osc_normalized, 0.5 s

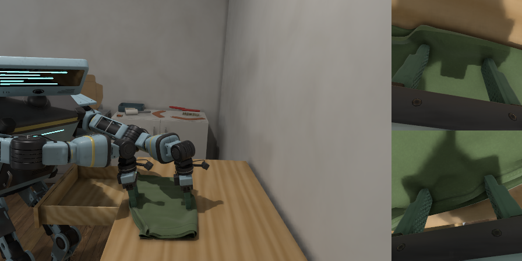R 567 111 799, 18 11 -98, 60 -80 2, 70. L 737 226 798, 11 8 -99, 60 -80 0, 70. Base. Camera 1283 -673 1370, -49 83 -26, 85 52 6

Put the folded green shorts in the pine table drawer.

[0.003, 0.001, -0.017, -0.006, 0.000, -0.011, -0.15, 0.007, 0.005, -0.020, 0.000, -0.004, -0.002, -0.14, 0.000, 0.000, 0.000]
